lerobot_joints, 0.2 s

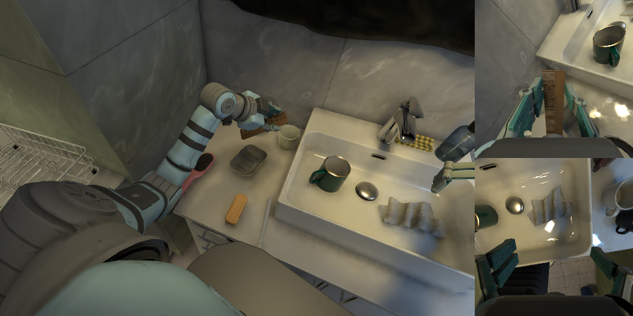R joints 70 0 45 0 -115 0, 553 -212 207, 0 0 -100, 0 -100 0, 120. L joints 25 23 104 36 -78 -46, 551 258 184, 73 -25 -64, -62 -64 -45, 38. Torso joints 404. Camera 81 45 642, 50 37 -78, 59 -81 0
{"right_j1.pos": 69.7, "right_j2.pos": -0.1, "right_j3.pos": 45.4, "right_j4.pos": -0.1, "right_j5.pos": -115.2, "right_j6.pos": 0.0, "right_grip.pos": 100, "left_j1.pos": 25.0, "left_j2.pos": 23.4, "left_j3.pos": 104.1, "left_j4.pos": 36.5, "left_j5.pos": -78.2, "left_j6.pos": -45.8, "left_grip.pos": 32, "t1.pos": 403.6}

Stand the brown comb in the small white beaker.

{"right_j1.pos": 69.8, "right_j2.pos": 0.0, "right_j3.pos": 45.2, "right_j4.pos": 0.0, "right_j5.pos": -115.1, "right_j6.pos": 0.0, "right_grip.pos": 100, "left_j1.pos": 27.7, "left_j2.pos": 19.1, "left_j3.pos": 101.2, "left_j4.pos": 29.4, "left_j5.pos": -76.3, "left_j6.pos": -38.8, "left_grip.pos": 28, "t1.pos": 403.6}
